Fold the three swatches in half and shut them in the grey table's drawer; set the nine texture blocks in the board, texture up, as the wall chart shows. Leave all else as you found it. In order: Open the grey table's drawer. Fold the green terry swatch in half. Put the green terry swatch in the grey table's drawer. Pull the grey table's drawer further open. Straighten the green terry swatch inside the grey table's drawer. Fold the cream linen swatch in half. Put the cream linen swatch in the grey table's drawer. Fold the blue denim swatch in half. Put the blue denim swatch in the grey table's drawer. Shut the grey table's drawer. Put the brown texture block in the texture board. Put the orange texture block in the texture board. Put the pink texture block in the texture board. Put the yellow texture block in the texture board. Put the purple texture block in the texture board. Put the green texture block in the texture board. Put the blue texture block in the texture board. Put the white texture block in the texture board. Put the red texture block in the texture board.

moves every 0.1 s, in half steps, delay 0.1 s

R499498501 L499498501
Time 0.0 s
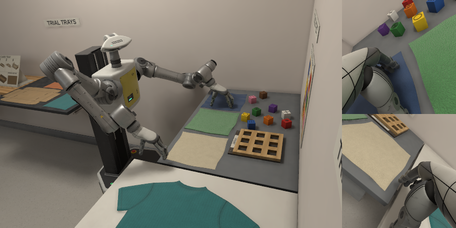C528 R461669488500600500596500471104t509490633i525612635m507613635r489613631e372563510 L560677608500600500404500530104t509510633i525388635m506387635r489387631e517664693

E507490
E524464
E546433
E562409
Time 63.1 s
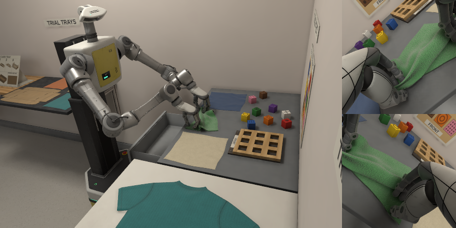C528 R510677558502600499594498465019t516534634i525569636m507569636r489569631e410647524 L528676597502600499415502552015t516463634i526431637m506432635r489441632e480647694

R494500505t499497501 L484510509
R495500502 L488510508
hold
R496500502t499496500
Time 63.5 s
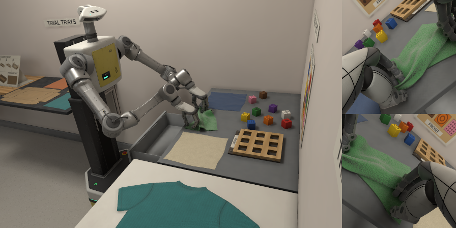C528 R509677559502600499594498465019t516533634i525569636m507568635r489569631e410647524 L526676598501600499415502552015t516463634i526432637m506433635r489441632e479648695

hold
hold
Rm500500501
L495508502503500501500
R498498501i500500499 Lt500502500i499504498m500499500r500497500
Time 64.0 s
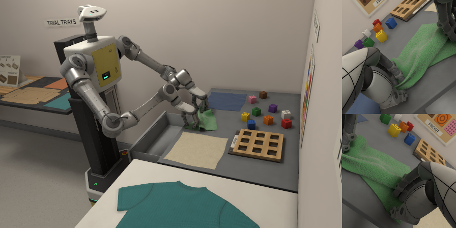C528 R509677559502600499594498465020t516532634i525569636m507568635r489569631e410648524 L526676598501600499415502552014t516463634i526433637m506433635r489441632e479648695

R498496501 L495506502t498510501i499495499m500492501r500487501
R498494501t499497501m499501500 L495502504t497516500i499486499m500486500r500483500
R500494500 L497500503t498515500i499485499m500485500r500481499
R500494500t500501501i500500501 L501498502i500486499m500487500r500487499
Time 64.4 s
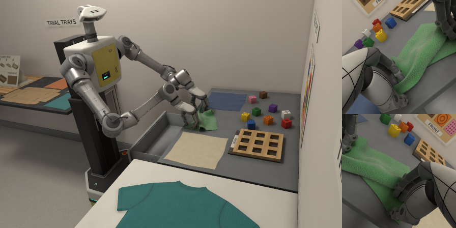C528 R509677559502600499594498465023t515530635i525569635m506569636r489569631e410647524 L525676598501600499415501552034t514475634i525426635m506425635r489427632e479648695

R500494500t500503500m501500500 L500496500i500489500m500490501
Li500491500
hold
Rt500501499
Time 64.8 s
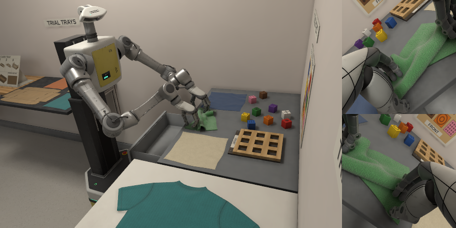C528 R509676559502600499594498465021t515532635i525569636m507569636r489569631e410647524 L525676599501600500415501552051t513481634i525414635m506414635r489417631e480647695

Li500499501
Li500500501m500499500
Li500501501m501500500
Li500501500m501501500
Li500502500
Lm500501501
Li501502500m500502501
Li501502500
R498494501 L498496501i500503500
R498486501 L498488501m499502499
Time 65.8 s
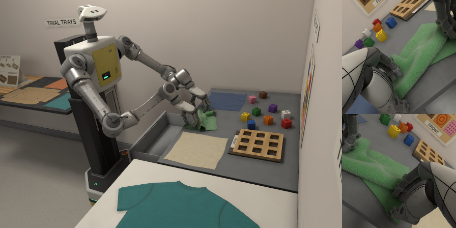C528 R509676559502600499594498465020t516533634i525569636m507569636r489569631e410647524 L525676598501600500415501552050t513482634i525415636m507416636r489417631e480647695

R498478501 L498480501
R497472499e509486491 L497472499
R497468499e511482491 L499466498
R498464501 L500462500m500499500
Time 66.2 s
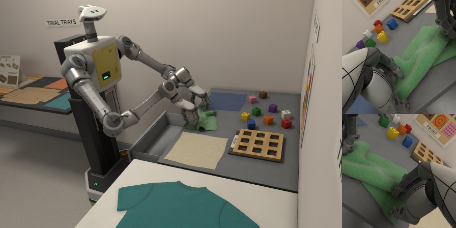C528 R509673559502600499594498465020t516533634i525569636m507569636r489569631e411646523 L525673598501600500415501552048t513482634i525418636m506418635r489417631e481646695

R504464498 L504464498
R511470495 L511470495
R519476489 L520478491
R526484486 L527484488
